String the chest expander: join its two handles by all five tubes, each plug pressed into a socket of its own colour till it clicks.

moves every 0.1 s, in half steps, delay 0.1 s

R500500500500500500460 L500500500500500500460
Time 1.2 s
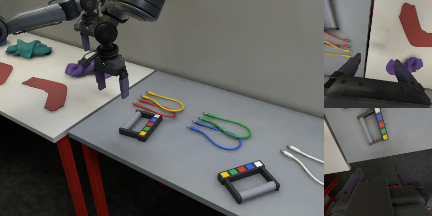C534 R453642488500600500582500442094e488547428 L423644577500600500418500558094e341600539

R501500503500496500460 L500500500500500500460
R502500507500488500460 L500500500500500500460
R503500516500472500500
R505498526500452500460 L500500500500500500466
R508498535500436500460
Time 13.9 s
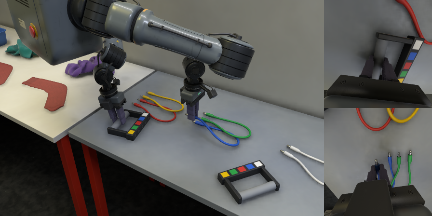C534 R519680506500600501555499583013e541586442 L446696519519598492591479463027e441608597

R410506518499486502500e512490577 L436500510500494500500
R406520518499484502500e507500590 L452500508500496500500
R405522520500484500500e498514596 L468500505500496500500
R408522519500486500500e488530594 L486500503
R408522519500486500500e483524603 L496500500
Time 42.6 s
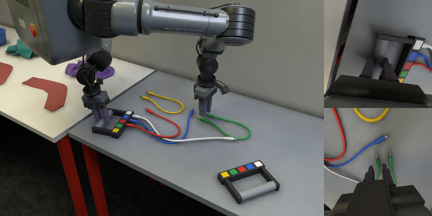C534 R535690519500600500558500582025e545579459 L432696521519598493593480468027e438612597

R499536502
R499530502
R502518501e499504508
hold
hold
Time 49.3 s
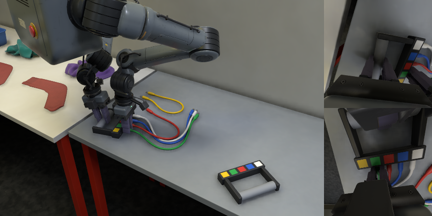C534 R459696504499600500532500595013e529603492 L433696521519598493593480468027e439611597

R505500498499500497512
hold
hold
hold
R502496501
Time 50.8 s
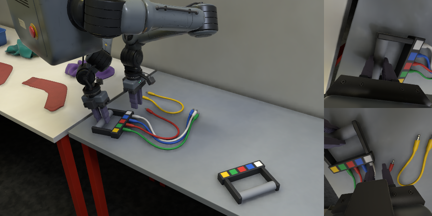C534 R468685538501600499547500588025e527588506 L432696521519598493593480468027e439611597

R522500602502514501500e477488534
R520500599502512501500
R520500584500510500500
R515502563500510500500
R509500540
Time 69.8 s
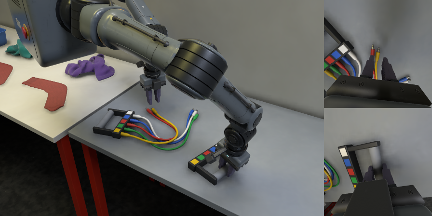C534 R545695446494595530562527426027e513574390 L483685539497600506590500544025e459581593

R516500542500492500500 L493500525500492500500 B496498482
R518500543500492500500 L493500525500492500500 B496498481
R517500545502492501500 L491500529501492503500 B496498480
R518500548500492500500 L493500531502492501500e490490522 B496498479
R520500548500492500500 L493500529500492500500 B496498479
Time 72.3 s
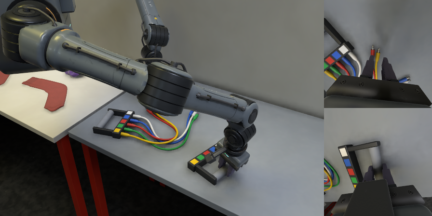C534 R545695446493595530562527426027e497585394 L483685539497600506590500544025e472577595

R515500551500492500500 L490500533500492500500 B496497479
R515500551500492500500 L490500533500492500500 B496497480
R514500548502492501500 L489500530500492500500 B496497480
R513500545502492501500 L488500527500492500500 B497497480
R514500544500494500500 L489500528499492502500e483492522 B497497481
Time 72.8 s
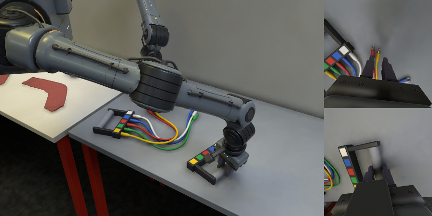C534 R544695446493595530562527426027e492586398 L482685539498600506590500544025e474576596

R512500543500494500500 L491500529500492500500 B496497482
R512500541500494500500 L490500526500494500500 B496497483
R509500538500494500500 L489500524500494500500 B497498484
R510500536502494501500 L492500522500494500500 B497498485
R510500536502494501500 L493500523500494500500 B497498486
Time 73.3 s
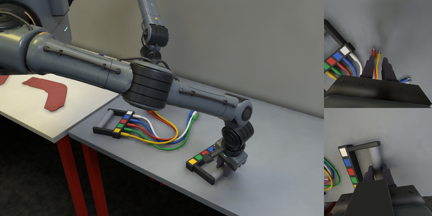C534 R544695446494595530561527426027e488588403 L482685539497600506590500544025e475575595

R509500533500494500500 L492500521500494500500 B498498487
R508500529500496500500 L493500519500496500500 B498498488
R509500527502496501500 L496500518500496500500 B498498488
R508500524500496500500 L493500514500496500500 B498499489
R507500522500496500500 L493500514500496500500 B498499491
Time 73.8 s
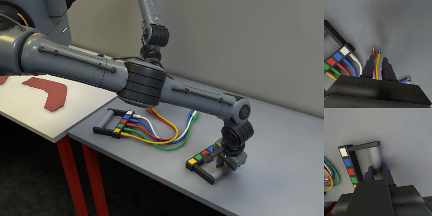C534 R543695447494595530561527426027e484589408 L482685539497600506590500544025e475575596

R505500521 L495500513 B498499492
R504500518500498500500 L496500509500498500500 B499499493
R504500512 L497500507 B499499494
R503500510500498500500 L499500508500498500500 B499499496
R502500507 L498500506 B499499497
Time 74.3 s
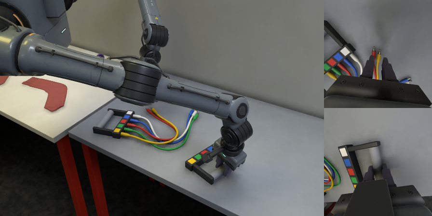C534 R543695447494595530561527426027e482591411 L481685540497600506590500543025e475574596

R502500505500498500500 L499500504500498500500 B500500498
R501500503
hold
hold
R500500500
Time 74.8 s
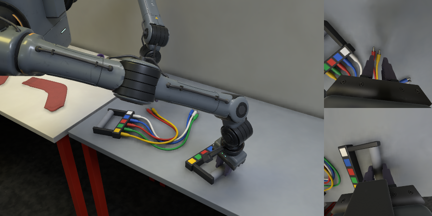C534 R543695447494595530562527426027e482591412 L482685540497600506590500544025e475574596

hold
hold
L499502502
L498508512
L497516525500498500500
L496524535500496500500
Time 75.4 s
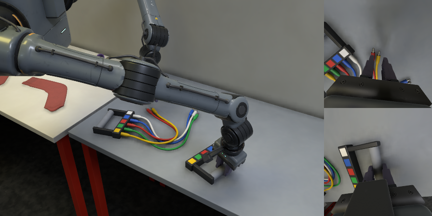C534 R543695447494595529562527426027e482591412 L481687543497600506590500544025e473575598

L495530537500496500500e472518524
L496532526e477526517
L498532512e489522507
L499530502
L498526499
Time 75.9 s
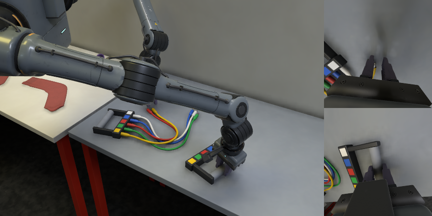C534 R543695447494595529562527426027e482591412 L480696548497600506589500546025e469580601

L491514495
L485504490
L497500490
L514500492
L518500487
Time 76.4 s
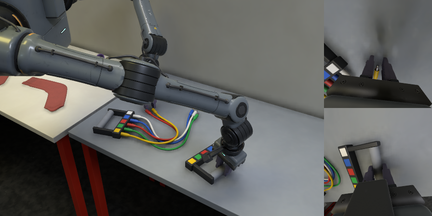C534 R543695447494595529562527426027e482591412 L480698546497600506589500546025e470582599

L514500480
L514500475
L515500471
L515500471
L510500478
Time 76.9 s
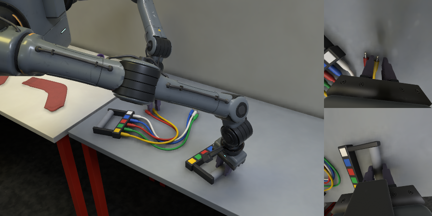C534 R543695447494595529562527426027e482591412 L484698539497600506589500546025e475584593

L506500489
L501500496
hold
L500500500500500500475
hold
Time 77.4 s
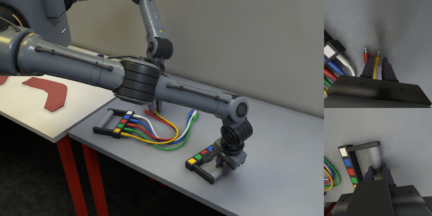C534 R543695447494595529562527426027e482591412 L484698538497600506589500546025e476584592

hold
hold
hold
hold
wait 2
L500482500
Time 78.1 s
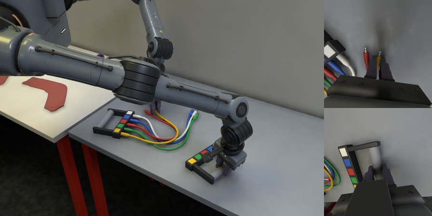C534 R543695447494595529562527426027e482591412 L485698538497600506589500546013e476584592

L500462500
L502438501e498464512
L500418500e497452514
L502406494500508500500
L504408484502520501500
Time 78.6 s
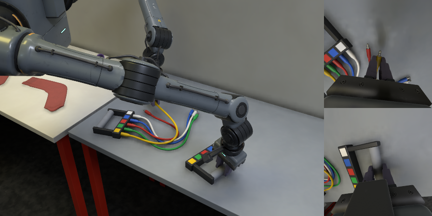C534 R543695447494595530562527426027e482591412 L485682538498600506589500545013e475574596

L511424466502542501500
L518448447501564503500
L519478437499576502500e545480438
L521504433500580500500
L521518433500580500500
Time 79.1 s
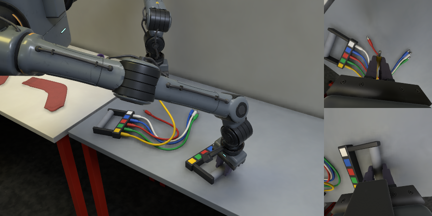C534 R543695447494595529562527426027e482591412 L489668525500600507600500493013e484567584

L519522432500580500500
L521522433498580499500
L520524435498580499500e526502437
L520524435501580498500
L521522433501582498500
